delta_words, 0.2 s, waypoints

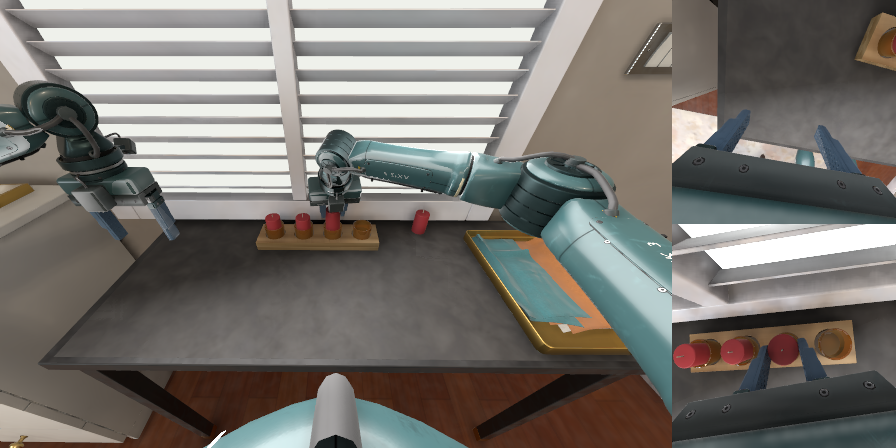R -8 331 474, -5 90 44, 99 -1 12, 38. L -357 270 320, 1 100 1, 100 -1 -1, 90. Base. Head 0 38. Camera 435, 0 62 79, 100 0 0

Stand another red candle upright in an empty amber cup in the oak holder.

R down 9 tipaway 0 close 3 L right 0 B500500500 E499500
